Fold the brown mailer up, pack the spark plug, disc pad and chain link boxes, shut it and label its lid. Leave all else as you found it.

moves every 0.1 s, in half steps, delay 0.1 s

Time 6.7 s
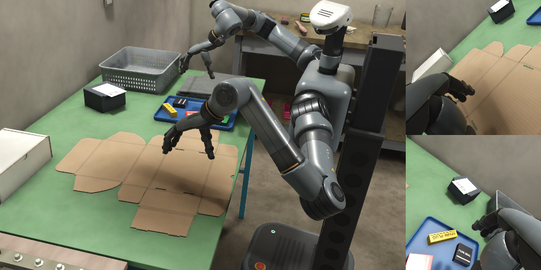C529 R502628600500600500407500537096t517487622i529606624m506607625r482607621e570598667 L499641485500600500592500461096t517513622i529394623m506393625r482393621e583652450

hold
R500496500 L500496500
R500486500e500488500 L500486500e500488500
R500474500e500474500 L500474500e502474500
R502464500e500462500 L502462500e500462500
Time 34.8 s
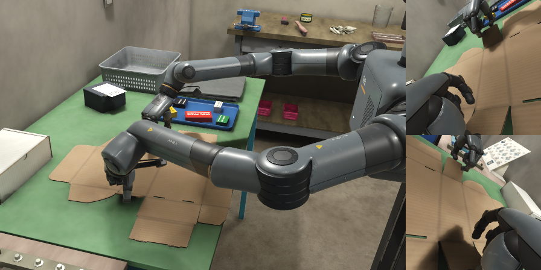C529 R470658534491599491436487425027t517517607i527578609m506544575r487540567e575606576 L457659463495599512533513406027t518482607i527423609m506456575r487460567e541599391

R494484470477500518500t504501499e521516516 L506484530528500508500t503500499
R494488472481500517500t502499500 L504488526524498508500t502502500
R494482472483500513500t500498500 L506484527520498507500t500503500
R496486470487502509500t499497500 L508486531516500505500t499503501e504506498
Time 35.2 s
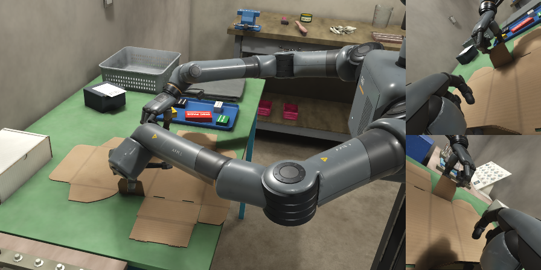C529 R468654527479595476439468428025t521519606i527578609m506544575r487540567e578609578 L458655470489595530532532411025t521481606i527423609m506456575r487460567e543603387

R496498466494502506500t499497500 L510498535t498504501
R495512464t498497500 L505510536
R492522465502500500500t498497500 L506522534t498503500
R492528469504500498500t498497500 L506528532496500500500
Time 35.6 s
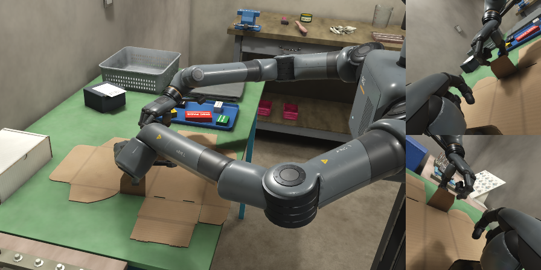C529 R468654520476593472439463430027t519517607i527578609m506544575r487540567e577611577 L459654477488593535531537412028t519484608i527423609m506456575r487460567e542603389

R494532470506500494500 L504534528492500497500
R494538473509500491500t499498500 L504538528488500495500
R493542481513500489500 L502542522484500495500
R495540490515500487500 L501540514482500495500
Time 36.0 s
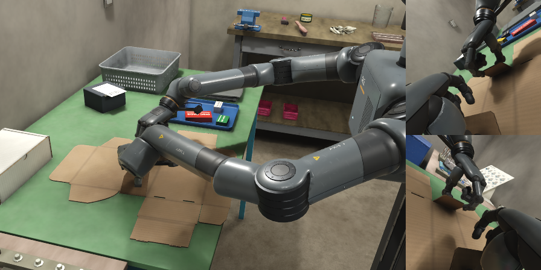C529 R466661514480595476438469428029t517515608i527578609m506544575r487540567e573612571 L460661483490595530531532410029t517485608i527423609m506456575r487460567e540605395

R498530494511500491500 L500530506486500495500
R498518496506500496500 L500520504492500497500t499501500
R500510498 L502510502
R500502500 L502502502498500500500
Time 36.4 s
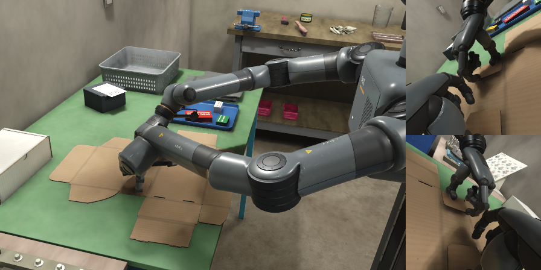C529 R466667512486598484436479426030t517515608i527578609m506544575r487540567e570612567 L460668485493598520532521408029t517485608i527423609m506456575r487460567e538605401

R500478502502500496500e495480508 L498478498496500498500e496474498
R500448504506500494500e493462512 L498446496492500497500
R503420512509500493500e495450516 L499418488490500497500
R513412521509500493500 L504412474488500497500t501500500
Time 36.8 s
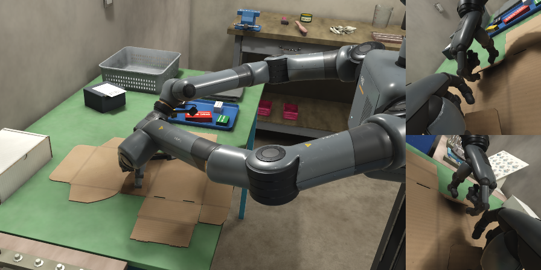C529 R466660513489599488436484425030t517514608i527578609m506544575r487540567e568605569 L460661484495599515533516407030t516486608i527423609m506456575r487460567e537597399

R536434533506500494500t500501500 L521436453490500497500t501499500
R561466544504500496500 L541468437
R577490550 L553490428
R585500546 L561500426
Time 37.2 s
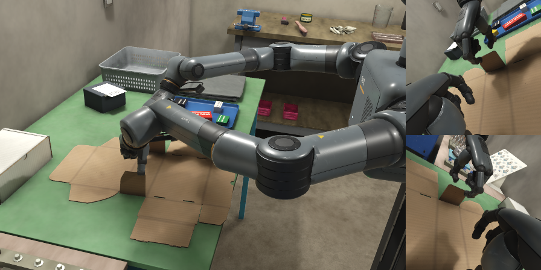C529 R473648520493599492435489425029t517515608i527578609m506544575r487540567e574600577 L465649475496599510533511406029t517485608i527423609m506456575r487460567e540591390

R590514534 L571514435498500498500
R591526520500500498500 L576526447e549482435
R591536515 L578534453e550480445
R589538512e570486537 L579536456498500498500
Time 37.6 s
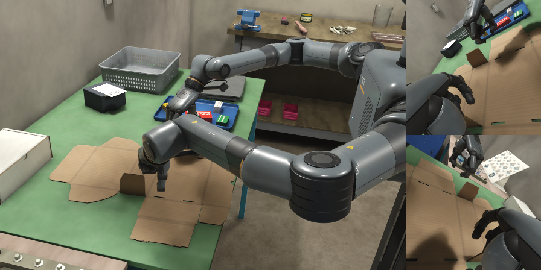C529 R493651528493599493435490425029t517515608i527578609m506544575r487540567e590599590 L480652461496599509533510406029t517485608i527423609m506456575r487460567e551587373

R589536510502500496500 L579536458
R589534510 L579536460498500500500
R585538510 L577540459
R576540509500498498500 L567538463498502498500
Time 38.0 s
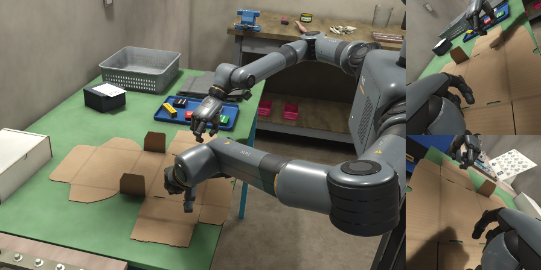C529 R512659531494600494435491425029t517515608i527578609m506544575r487540567e605595598 L498660451497600508534509406029t517485608i527423609m506456575r487460567e562583362

R548538505 L540538477
R516536501 L515536493
R500524500 L500524500
hold
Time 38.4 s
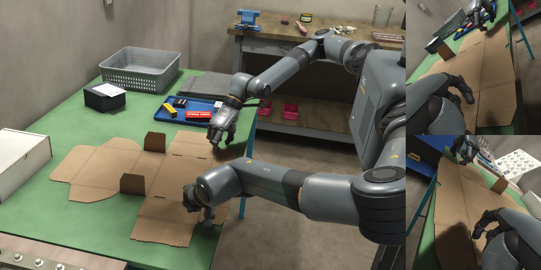C529 R524667532495600494435492424029t517515608i527578609m506544575r487540567e613595600 L508668446497600508533508406029t517485608i527423609m506456575r487460567e568583359

hold
hold
hold
hold
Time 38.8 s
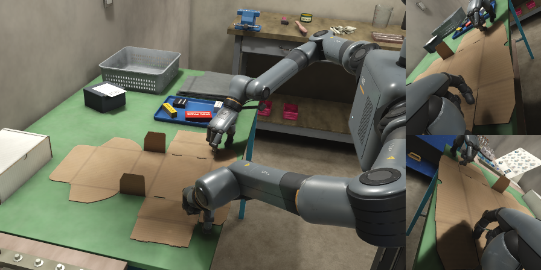C529 R523668532495600494435492424029t517515608i527578609m506544575r487540567e613596600 L507669446498600508533508406029t517485608i527423609m506456575r487460567e568584359

hold
R498500500
hold
hold
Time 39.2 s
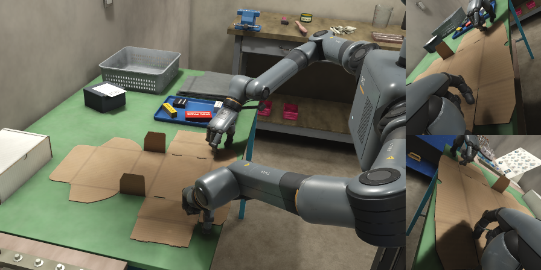C529 R523668532495600494435492424029t517515608i527578609m506544575r487540567e613596600 L507669446498600508533508406029t517485608i527423609m506456575r487460567e568584359

hold
R499500508500498500500 L510500505500496500500
R501500516500494500500 L517502509500492500500
R501506510 L514506507
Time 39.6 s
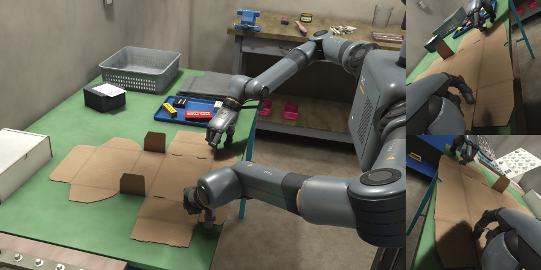C529 R523668533495600494436492423029t517515608i527578609m506544575r487540567e613595600 L509669447498600507535508407029t517485608i527423609m506456575r487460567e568584359

R500512500 L506512504
R498512496 L502512504
R498508496 L500510504
R500506494 L500504506
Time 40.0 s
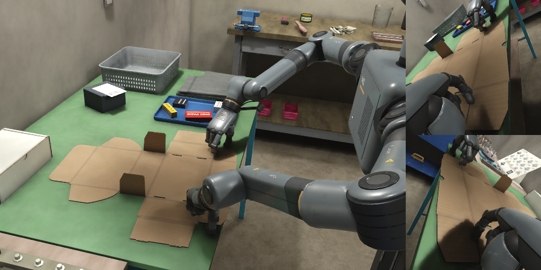C529 R523670533495600494437492422029t517515608i527578609m506544575r487540567e612596599 L510671448497600507536508407029t517485608i527423609m506456575r487460567e568585359

R501504490 L501504510
R497504488 L501504512
R497504486t501499500 L501502514
R499504488 L501502512
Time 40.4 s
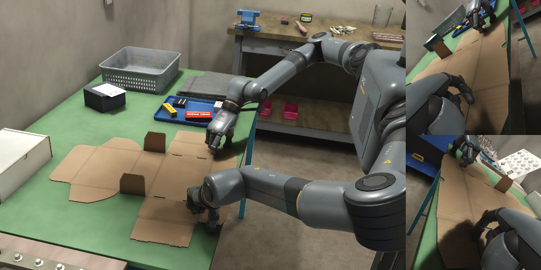C529 R522670531495600494437492423029t517515608i527578609m506544575r487540567e611597599 L510671450497600507536508407029t517485608i527423609m506456575r487460567e567586359

R499504490 L501502510
R499504490t502500500 L501502510
Rt503501500
Rt503502500
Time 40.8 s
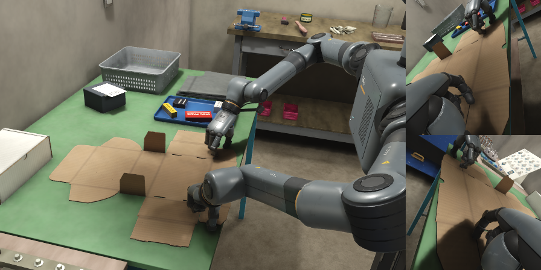C529 R522670530495600495438493422031t516513608i527578609m506544575r487540567e610598599 L510671451497600507536507407031t516487608i527423609m506456575r487460567e566587359

Lt503498500
R500504494t504503500 Lt503497499
R499502490502500498500t504503499 L501500510498500500500
R499498488506500494500 L501496512492500497500t504497499
R499494486511500489500t505504499 L501494514486500493500t504496499
R497492484513502487500t505504498 L501490516482498493500t504496498
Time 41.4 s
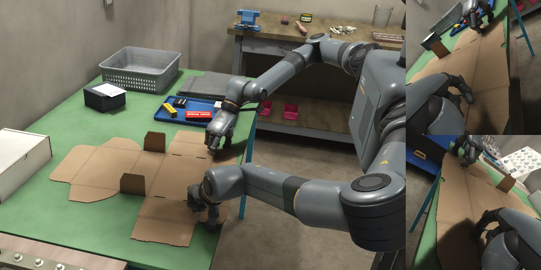C529 R522670530497600498438496422031t516513609i527578609m506544575r487540567e609598598 L510671451498600503536504407031t516487609i527423609m506456575r487460567e566587360

R497488482515502487500t505505497e480504497 L503486516482498493500t505495497e473494520
R499484482511500491500e472494492 L503482518486500495500
R499474480496500502500t505506496 L505474518504500500500t505494497
R500466478481502513500 L507466521522500508500t505494496
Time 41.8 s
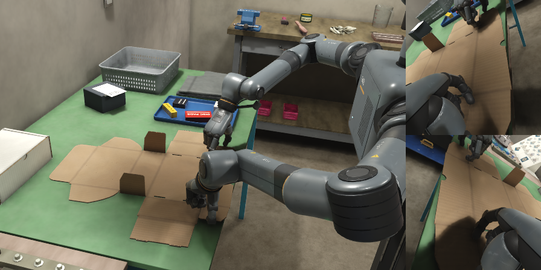C529 R522667530506599508438510422032t516512610i527578609m506544575r487540567e604596597 L510668452503599490536490407031t516487609i527423609m506456575r487460567e562585363

R500464474474502520500t506507496 L508464525531500510500t506494496
R500466470472500522500t506507495 L510466527533500510500t506493496
R498472466473500520500t506507495 L508470531533500510500
R496480468473502518500t505505497 L506478528531500510500
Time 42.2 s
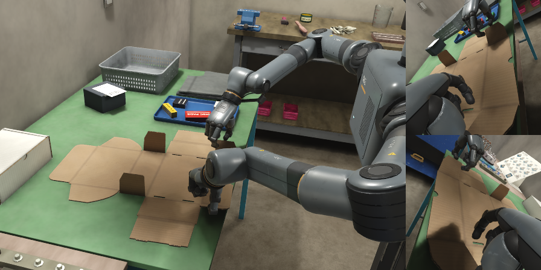C529 R522658526491599491438488422028t517517607i527578609m506544575r487540567e612593600 L511659455495599511535513407027t517483607i527423609m506456575r487460567e568581358

R494488468475500516500 L506486528528500508500
R494484475479500517500t502499499 L502486526524498508500t502501500
R498482474483502513500t500498500 L506484530520498507500t501503500
R500488470489502509500t499497500 L510488531516500505500t499503501
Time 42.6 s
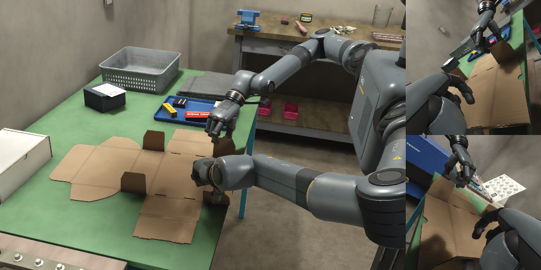C529 R520654520481595476441469426023t522521605i527578609m506544575r487540567e614594600 L512655461489595528534530411024t521480606i527423609m506456575r487460567e571583357

R497500464494500506500t498496501 L508498531510500503500t499504501
R493512463t497495501 L504510534t498504501
R492522465502500498500t497495501 L502520534498500500500t498503500
R494528470t497495501 L502526532496500500500t498502500
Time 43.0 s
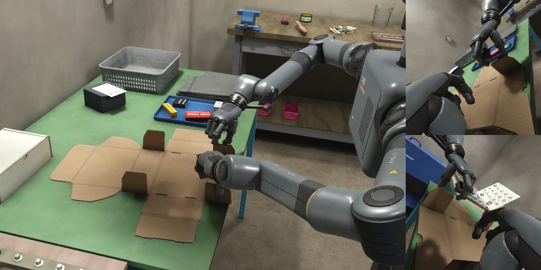C529 R519654511477593471442463428027t519517607i527578609m506544575r487540567e611603598 L514655470487593535534537413028t520484608i527423609m506456575r487460567e569594358

R496534472506500496500 L504532530492498497500t498502500
R496538474511500493500 L504538526488498495500
R495540482513500489500 L501550518484500493500
R493540487515500487500t500499499 L497560508481498491500t501500499
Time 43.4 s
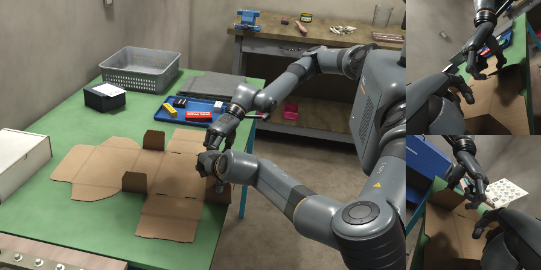C529 R519662505481595477440470426030t517514608i527578609m506544575r487540567e606611594 L515659477488595528533531411032t515486608i527423609m506453577r487460567e563601363

R492532493513500491500 L494560498485496491500t502500499
R496520494506500494500t500500499 L496524500t501499500m500502499
R502514496 L502512498498500500500m500501499
R502508498 L500502498i500502499
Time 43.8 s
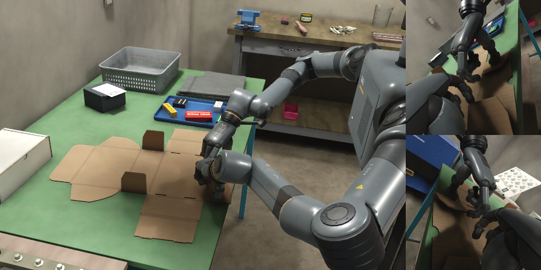C529 R518666504487598484439479424029t517515608i527578609m506544575r487540567e603613593 L514668477492598520535521409030t517485608i527421610m506456575r487460567e561605366

R498480502502500496500 L498480498498500498500
R498446506506500494500 L496454496494500498500i500503499
R499414516508500495500 L497432490490500497500
R502408532509500493500 L497422488490500495500i500501500
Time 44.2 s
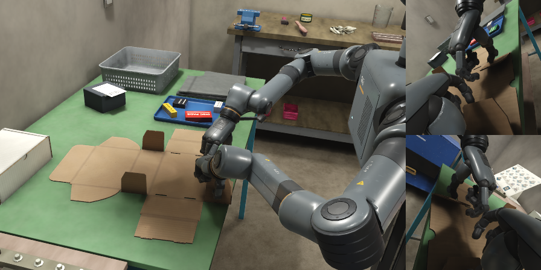C529 R518661505489599487438483423029t517515608i527578609m506544575r487540567e601609593 L514664476493598517536518408029t518485608i527423609m506457575r487460567e560601366

R491438564506500494500t501500500 L476436496490500495500i500499500
R478476589 L451460509
R469502600500500498500 L432488521496500498500
R467514600 L424512529
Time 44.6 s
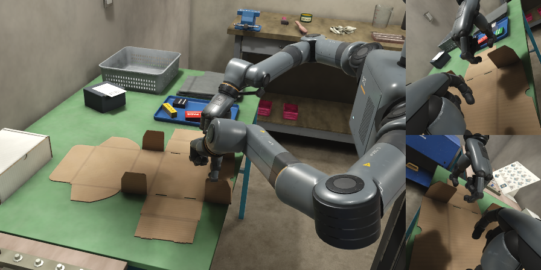C529 R516648518493599492438489422029t518515608i527578609m506544575r487540567e604597597 L509650475496599511536512407028t518485608i527423609m506457575r487460567e557592367

R465526596502500498500t499500500 L434538529502500500500
R465536592 L446556528504500502500e471530542
R466540590 L454564527504500502500e477536540
R466540590502500498500 L460562525504500502500e483540537
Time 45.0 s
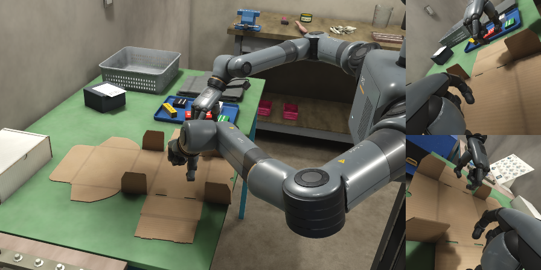C529 R509653539494600492438490422029t517515608i527578609m506544575r487540567e606596598 L494657482497599511536511407029t518485608i527422609m506457575r487460567e548597377

R466542588 L477552516504500502500e492530524
R468544580 L492536505
R480542549504500500500 L498528500
R495536518 L500526498
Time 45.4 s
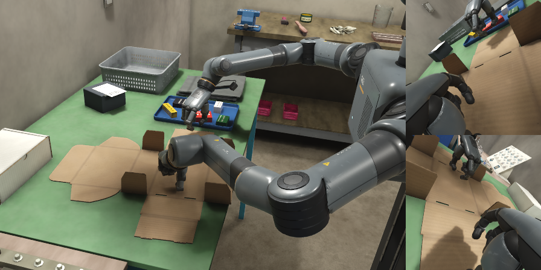C529 R500664560495600493438491422029t517515608i527578609m506544575r487540567e602602595 L488669486495599513536514408029t518485608i527422609m506457575r487460567e546604384

R500522502 L502516498
hold
Rt501500500 Lt500502501
hold
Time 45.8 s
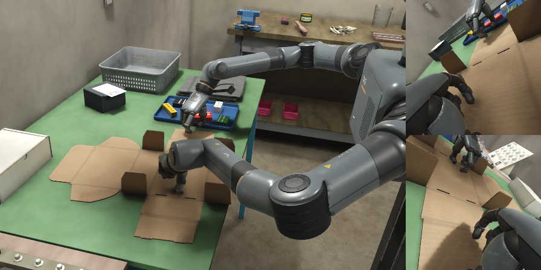C529 R500667560495600495438493422029t517515608i527578609m506544575r487540567e601603595 L488670485495599513536514408027t517483607i527422609m506457575r487460567e546605384

R500508502 L500514502t500503501
R500496502 L503504508500496500500
R500484502e502488504 L513494515502494500500
R498482500e502486504 L541488515502494500500
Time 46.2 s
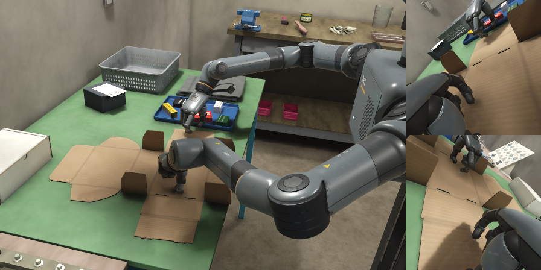C529 R500666561495600495438493422029t517515608i527578609m506544575r487540567e601602595 L489670486495599512537513408029t517486608i527422609m506457575r487460567e546605384

L568486503
L585492492t500499500
L585498484
L556504476
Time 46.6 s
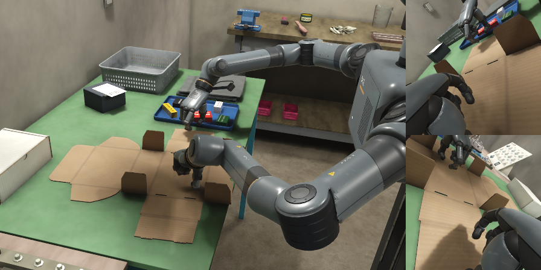C529 R500664561495600494438492422029t518515608i527578609m506544575r487540567e602601595 L502668487494599513539514409030t517486608i527422609m506457575r487460567e550607379

L522504470
L502504466
L496504466
L496502468
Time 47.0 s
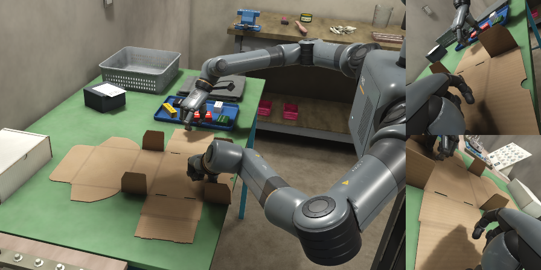C529 R500664561495600494438492422029t518515608i527578609m506544575r487540567e601601595 L509668481494599513539514409029t517485608i527422609m506457575r487460567e556607372

L494502473
R504502498500502500500 L477496506500508500500
R506504496500504500500 L455488539500518500500
R504506496 L433490539
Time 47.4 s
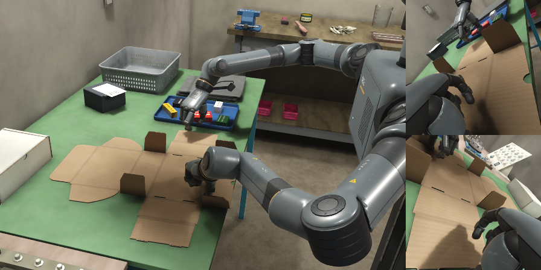C529 R500664560495600494437492422029t518515608i527578609m506544575r487540567e602601596 L507668477495599513537514408029t517485608i527422609m506457575r487460567e556603370

R504504496500504500500 L422496525500504500500e458486549
R506502494 L431506511
R508502495500502500500 L446512504500500500500
R506502494500504500500 L470520502
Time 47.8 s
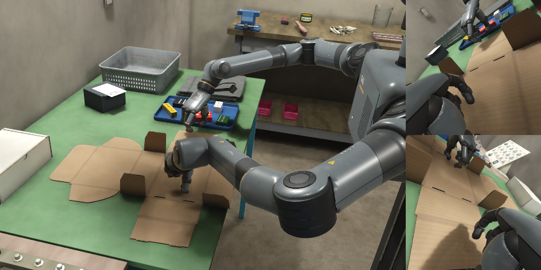C529 R501665559495600494435492424029t518515608i527578609m506544575r487540567e604600596 L490668483496599513531514406029t517485608i527422609m506457575r487460567e546601383

R504502494 L490522501
L500516500
R500502500
hold
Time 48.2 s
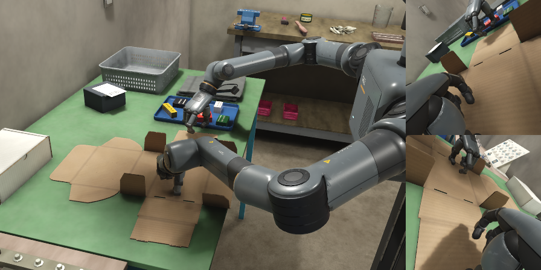C529 R503665558494600494434492425029t518515608i527578609m506544575r487540567e604600597 L487670484495599513531514406028t517485608i527422609m506457575r487460567e545602384

hold
hold
hold
L499514492
R498502500 L499512486
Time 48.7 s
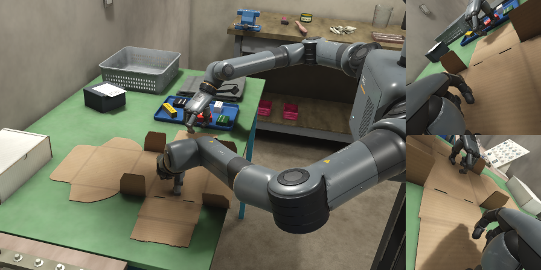C529 R503665558494600494434492425029t518515608i527578609m506544575r487540567e604600597 L487670484496599513531513406028t518484608i527422609m506457575r487460567e545602384

L498512478
L496510474t498503501
R498500498 L496512472t498505501
L498512474t497506501
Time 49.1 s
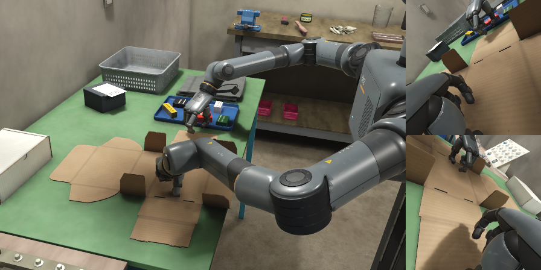C529 R503666559495600494434492425029t518515608i527578609m506544575r487540567e604600597 L487670481496599513531514406025t519481607i527422609m506457575r487460567e546602382

R498500498 L499514482
Lt497507501
hold
Lt498508500
